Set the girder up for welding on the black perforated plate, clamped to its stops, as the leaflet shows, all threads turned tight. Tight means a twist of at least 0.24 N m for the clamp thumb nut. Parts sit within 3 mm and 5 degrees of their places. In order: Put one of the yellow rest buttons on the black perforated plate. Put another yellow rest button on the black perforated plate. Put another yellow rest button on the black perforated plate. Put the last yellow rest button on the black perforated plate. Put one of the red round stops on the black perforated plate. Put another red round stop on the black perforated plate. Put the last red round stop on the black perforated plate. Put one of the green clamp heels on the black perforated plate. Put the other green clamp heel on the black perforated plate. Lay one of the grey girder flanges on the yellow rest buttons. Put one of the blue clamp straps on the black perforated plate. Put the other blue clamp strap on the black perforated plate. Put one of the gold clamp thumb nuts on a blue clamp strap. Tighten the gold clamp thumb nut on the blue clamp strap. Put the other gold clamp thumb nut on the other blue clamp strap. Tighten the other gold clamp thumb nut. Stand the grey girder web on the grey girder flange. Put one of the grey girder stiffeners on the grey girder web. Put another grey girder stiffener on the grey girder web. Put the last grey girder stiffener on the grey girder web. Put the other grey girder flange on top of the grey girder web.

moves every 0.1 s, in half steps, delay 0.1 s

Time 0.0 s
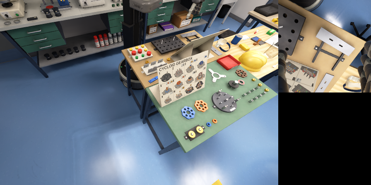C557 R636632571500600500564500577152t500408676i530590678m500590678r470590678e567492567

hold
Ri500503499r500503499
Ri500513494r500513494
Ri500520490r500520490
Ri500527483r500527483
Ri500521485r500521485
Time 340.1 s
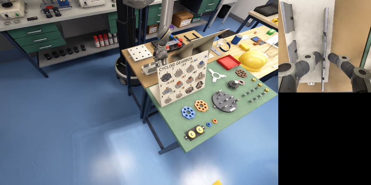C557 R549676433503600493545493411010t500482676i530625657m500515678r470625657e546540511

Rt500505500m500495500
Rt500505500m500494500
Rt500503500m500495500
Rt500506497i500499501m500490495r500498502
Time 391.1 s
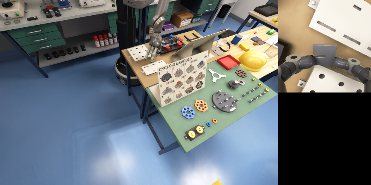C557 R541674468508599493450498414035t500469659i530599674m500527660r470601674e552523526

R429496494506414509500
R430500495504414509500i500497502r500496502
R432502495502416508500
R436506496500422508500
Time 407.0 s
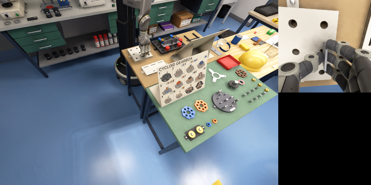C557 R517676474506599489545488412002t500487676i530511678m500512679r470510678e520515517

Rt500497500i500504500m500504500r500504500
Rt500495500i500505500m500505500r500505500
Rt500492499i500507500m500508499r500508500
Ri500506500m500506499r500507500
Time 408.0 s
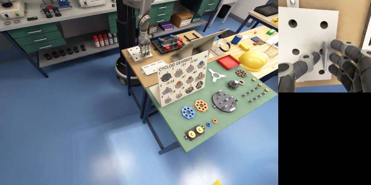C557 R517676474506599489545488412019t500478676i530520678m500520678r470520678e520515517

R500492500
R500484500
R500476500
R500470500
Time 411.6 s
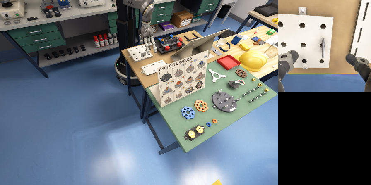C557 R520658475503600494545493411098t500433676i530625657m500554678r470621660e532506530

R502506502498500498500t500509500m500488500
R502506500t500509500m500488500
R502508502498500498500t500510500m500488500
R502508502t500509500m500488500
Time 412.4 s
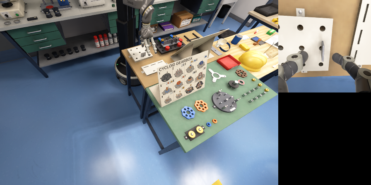C557 R521662475505600491545490411043t500456677i530625657m500523678r470621660e529507528

R500506502498500500500t500513500m500498500
R500506500t500513500m500498500
R500504500t500513500
R500504500t500502499i500499501m500496499r500503497
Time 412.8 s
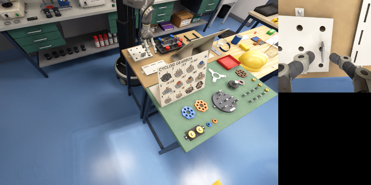C557 R521663475504599491545490412026t500471676i530625657m500520678r470621660e529507527

Rt500503498i500494505m500492497r500499500
R500502500t500502499i500500501m500499499r500503497
R500502500t500506499i500498501m500497499r500503497
Rt500507499i500492506m500496499r500500499
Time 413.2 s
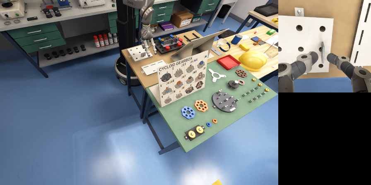C557 R521664475504599491545490411017t500475675i530622659m500515676r470618663e528508527

Ri500492506r500495504
R500500500t500500501i500505496m500506502r500508493
Ri500508494r500512490
R500502500i500508494
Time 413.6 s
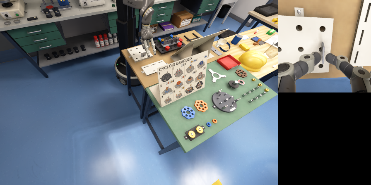C557 R521664475504599491545490411012t500480675i530620661m500515677r470617663e528508527

R502512500r500505496
R504522499500500498500
R502530500
R500532500
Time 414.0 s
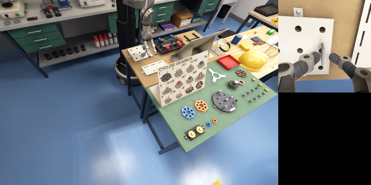C557 R521668475505599491545489411017t500479675i530625657m500519678r470624657e527510523

R500526500
R500520500500500500500
R500512500
R500508500
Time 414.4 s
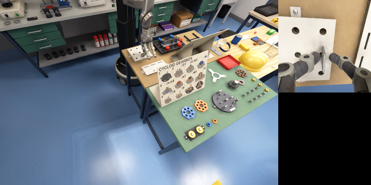C557 R521673475505599491545490412017t500479675i530625657m500519678r470625657e526513520

hold
hold
Rm500499500
Rt500504500m500495500
hold
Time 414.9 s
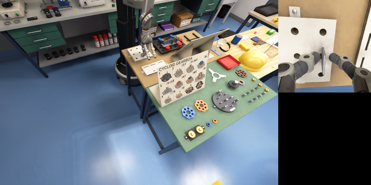C557 R521674475505599491545489411017t500479676i530625657m500519678r470625657e525514520

Rt500504500m500495500
Rt500504500m500495500
Rt500504500m500495500
Rt500504500m500495500
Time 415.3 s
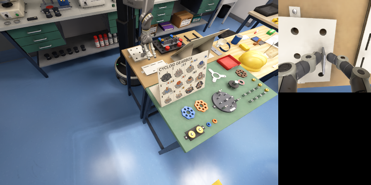C557 R521674475505599491545489411006t500484676i530625657m500513678r470625657e525514520

Rt500504500m500495500
Rt500504498i500499501m500491496r500499501
Rt500514493i500496504m500477487r500495504
Rt500523488i500492507m500464478r500493506
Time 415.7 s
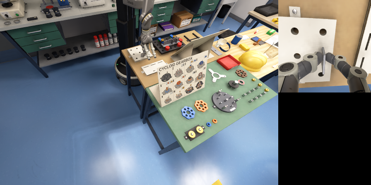C557 R521674475505599491545489412000t500486675i530624658m500509678r470623658e525514520

R500496500t500525487i500491507m500463476r500492506
R500492500i500492507r500492506
R500486500i500492506m500463476r500492506
R500478500i500492505r500492505e516488517
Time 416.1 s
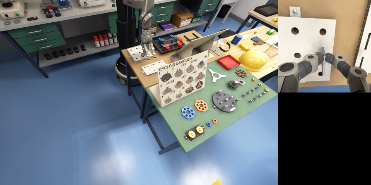C557 R521673475505599491545489411000t500487675i530614666m500509677r470614665e525513520

R505462503500502500500i500492505r500492505
R514440507500508500500i500494504r500492505
R528432517500520500500i500493504r500492505e535458562
R547438530500536500500i500495503r500492504e538458570
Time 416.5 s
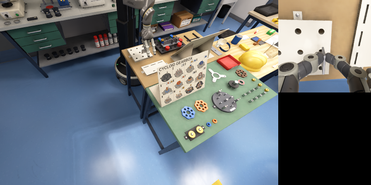C557 R524661477505599490538489408000t500487675i530604672m500509677r470603672e531505531

R560446535502546502500e541464572
R567462538502550502500i500498501r500496502e543476565
R567476540500552502500r500496502e544486559
R569486541500552502500e550494555
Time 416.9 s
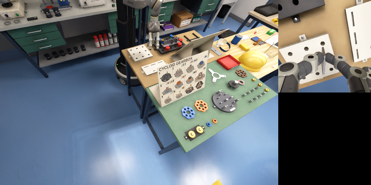C557 R538652485501599489502489401000t500487675i530600674m500509677r470597676e540499545

R571490541500554500500i500498500
R572496543500554500500
R572498543500554500500i500497501
R576500544502558500500i500496502
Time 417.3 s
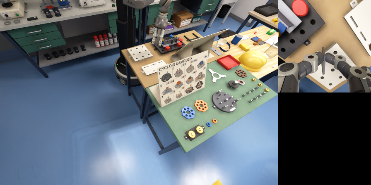C557 R554650495496599490462489408000t500487675i530598675m500509677r470595677e554501559

R578502546502560500500
R585504548500564500500
R590506554500570502500
R576508546500560500500
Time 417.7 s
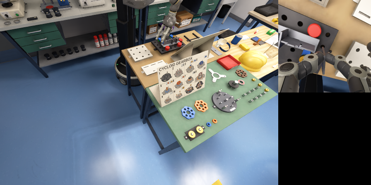C557 R572651506492599494422490438000t500487675i530594677m500509677r470595677e569508575

R555512532500542500500
R527510515500522500500
hold
R500500500
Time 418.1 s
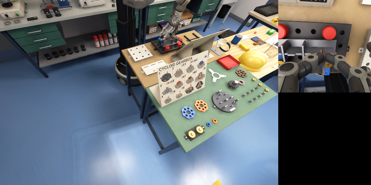C557 R580653510490599495411489455000t500487675i530594677m500509677r470595677e575513582

hold
hold
R500504500502500500500
R500510500502500502500
